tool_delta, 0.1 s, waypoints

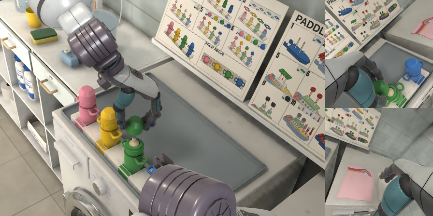R 159 609 326, 0 100 0, 97 0 26, 119, tips 21 -14 152, 30 130 154, 6 130 154. L -23 732 771, -9 99 -7, -93 -11 -35, 36, tips 21 -29 153, 34 -85 155, 9 -85 154. Camera 912, 4 66 75, 100 -6 0

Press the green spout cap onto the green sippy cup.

R501501500501500500500i500500500m500500500 L508498518500501501484t503479495i498512497m499511497
